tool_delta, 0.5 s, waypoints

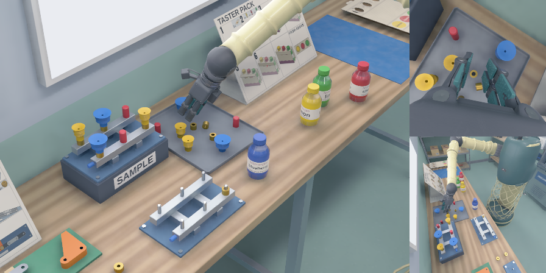R -42 1123 1581, -40 89 24, 50 0 87, 32. Camera 1996, 0 61 79, 100 0 0

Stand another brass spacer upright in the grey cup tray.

R483498531
